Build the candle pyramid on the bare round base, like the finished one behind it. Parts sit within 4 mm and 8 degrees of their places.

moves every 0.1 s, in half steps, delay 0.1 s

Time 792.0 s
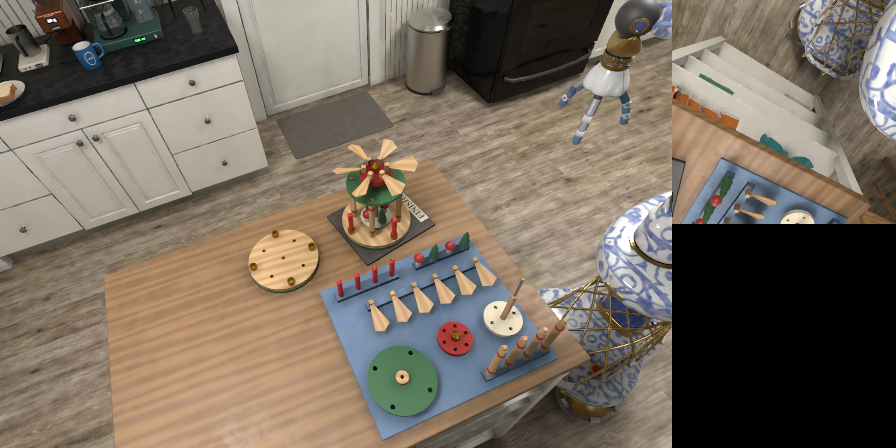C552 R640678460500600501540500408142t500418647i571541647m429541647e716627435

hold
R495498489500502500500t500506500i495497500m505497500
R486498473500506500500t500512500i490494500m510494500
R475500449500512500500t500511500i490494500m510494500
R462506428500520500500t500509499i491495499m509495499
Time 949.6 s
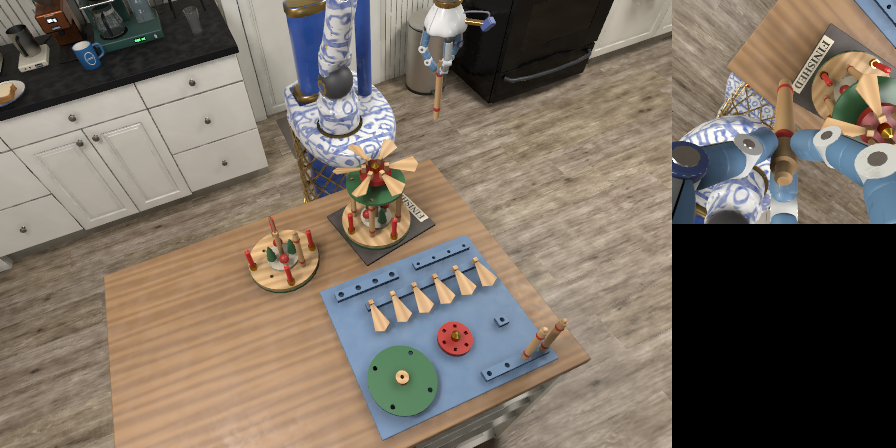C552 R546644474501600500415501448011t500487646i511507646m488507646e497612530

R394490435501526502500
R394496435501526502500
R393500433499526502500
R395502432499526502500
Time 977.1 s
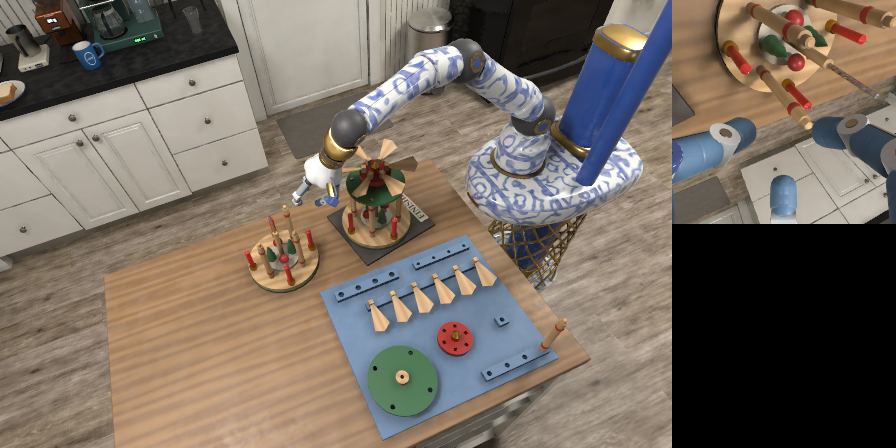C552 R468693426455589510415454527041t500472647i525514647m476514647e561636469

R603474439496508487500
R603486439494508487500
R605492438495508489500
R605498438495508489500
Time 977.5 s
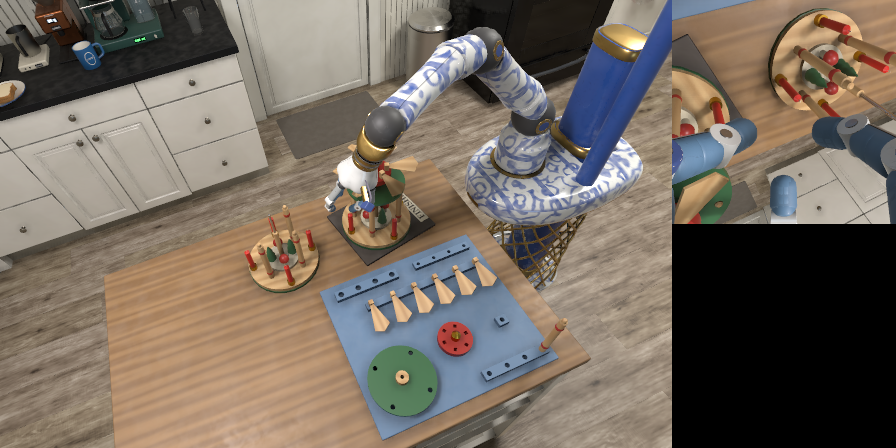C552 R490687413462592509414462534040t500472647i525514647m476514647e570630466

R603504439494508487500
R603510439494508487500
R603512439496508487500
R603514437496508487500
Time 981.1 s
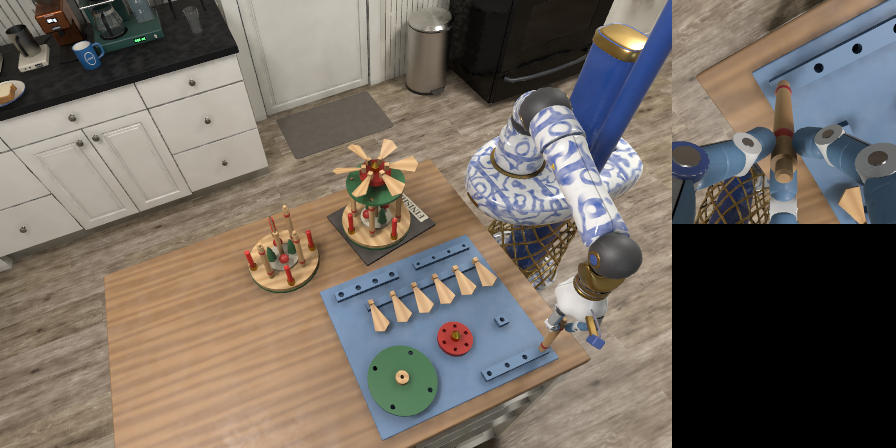C552 R599716346499600500419499559014t500485647i513507647m487507647e594642426

Rt500506496i491495494m508496494
Rt500508495i488493493m511494493
Ri489494494
hold
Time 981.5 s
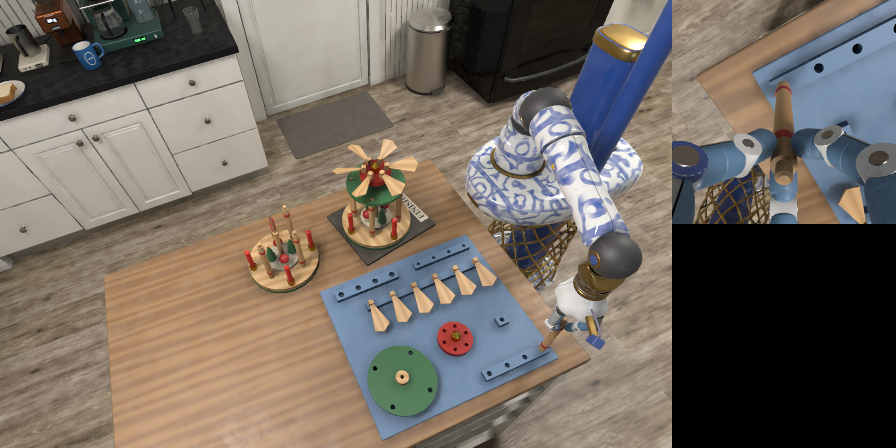C552 R599716346499600500419499559011t500486646i511507646m488506646e594642426

Rm510495495
R500498500t500507497i491494495
R500486500
R501470502t500506498i492494496m509496496
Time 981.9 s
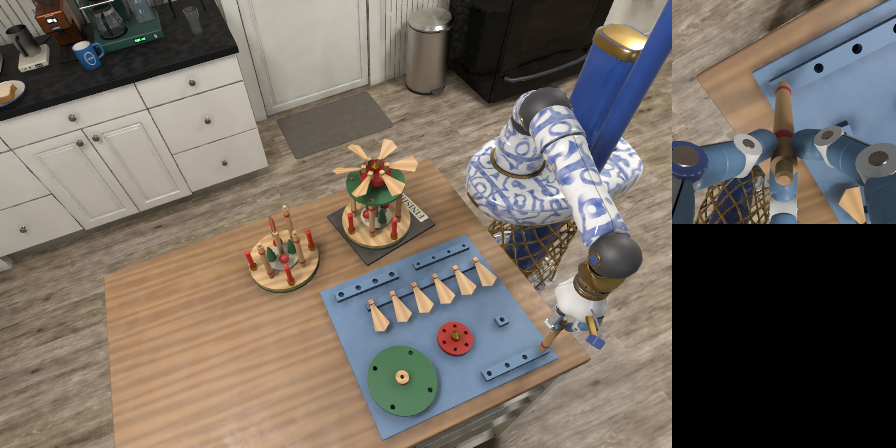C552 R599716346499600500419499559011t500486646i511507646m488506646e594642426

R501450502i492495496m508496496
R500438500
R500448500t500506497
R500464500e500500500
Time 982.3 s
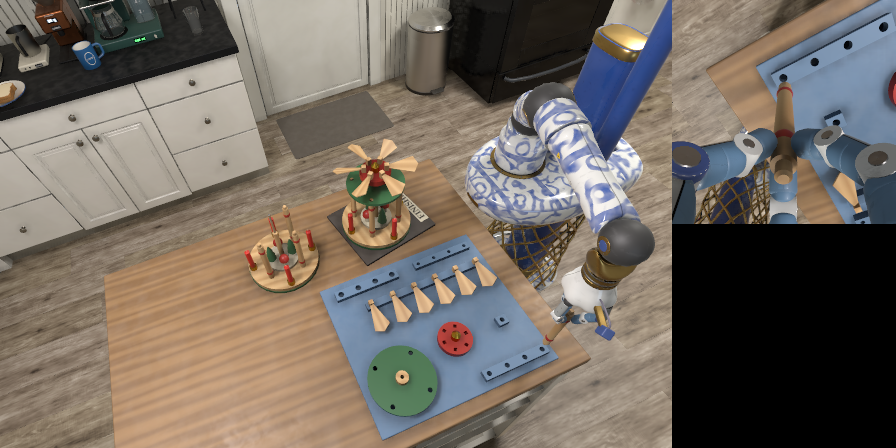C552 R599705346499600499419500559012t500486646i511507646m488506646e596640427

R500480500i493495496
hold
hold
hold
hold
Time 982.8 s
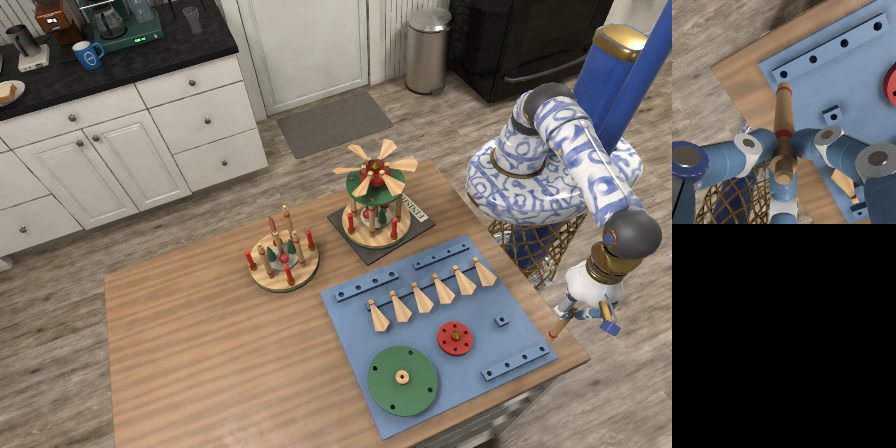C552 R599702346499600500419499559012t500486646i512507646m488506646e596640427

B499497503
B497491509
B495485517
B493479523
B491473529
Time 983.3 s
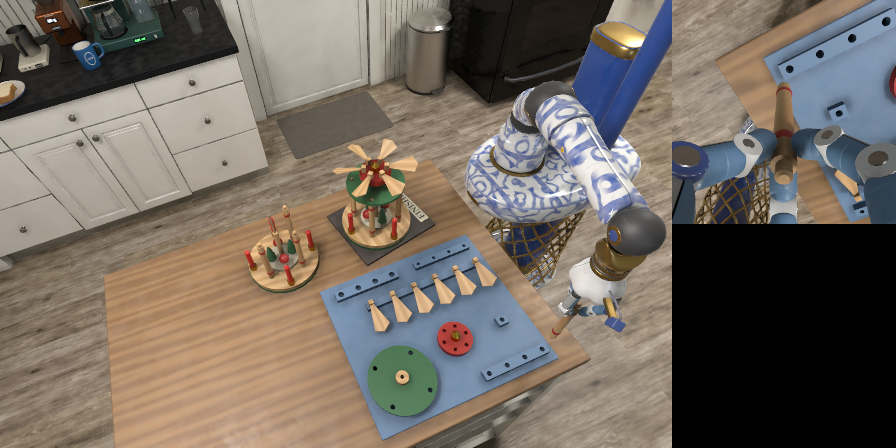C552 R603702348499600500418499557012t500486646i512507646m488506646e597641430

B489467535
B488463541
B487458546
Rm508497496 B486454550
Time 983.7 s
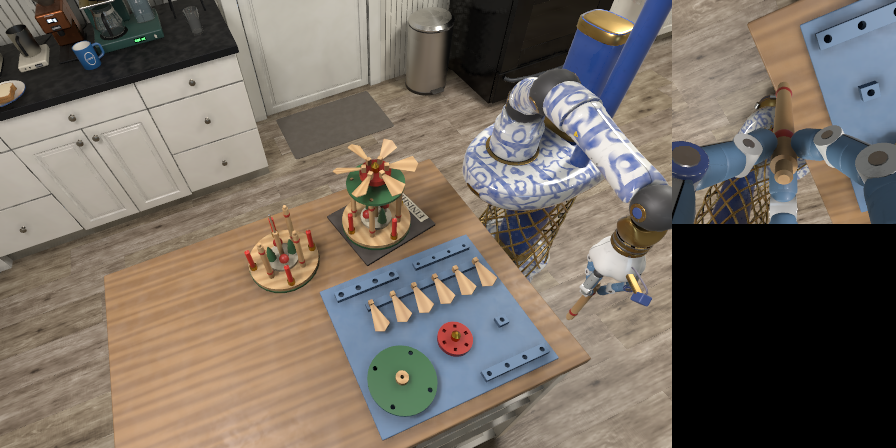C552 R617702360499600500412499548012t500486646i512507646m488506646e603641441

B484450553
R499498502 B484448556
B484446558
B483445560
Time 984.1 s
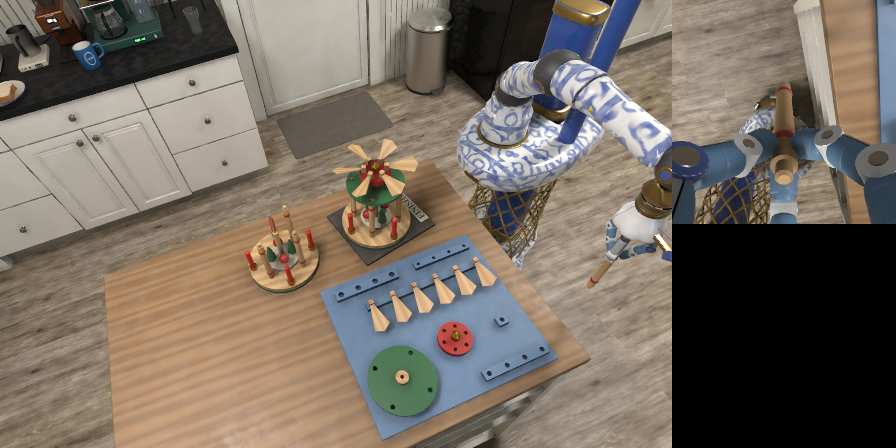C552 R636702381499600499406499534012t500486646i512507646m488507646e610640458

B483444561
B483444560
B484445559
B484447557
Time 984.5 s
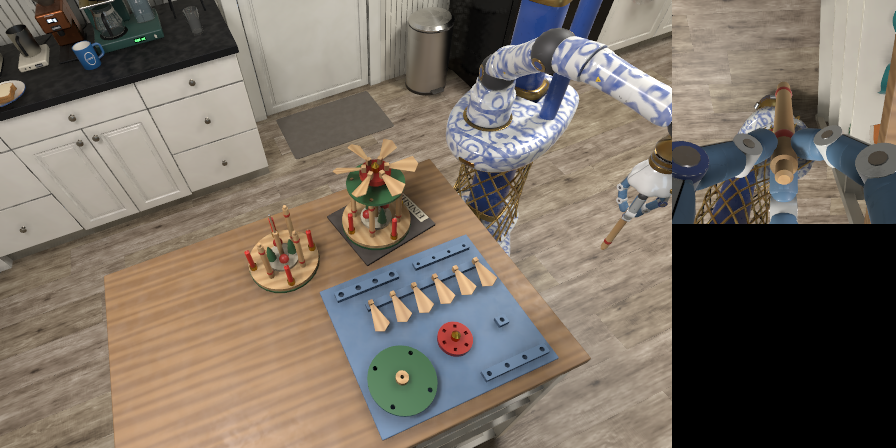C552 R654702411499600499401499514012t500486646i512507646m488507646e614640485

B484450555
B485453551
B486456548
B488460543
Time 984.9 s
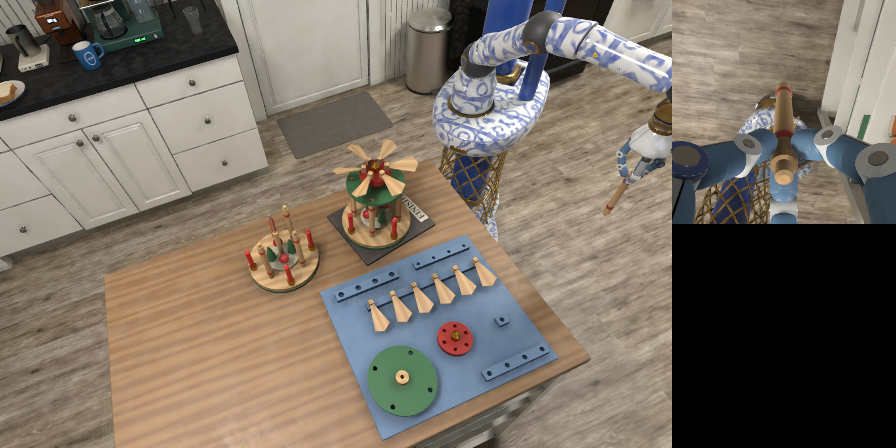C552 R664702435499600499400499500012t500486646i512507646m488507646e614640499

B489465538
B490471532
B492477525
B494483519
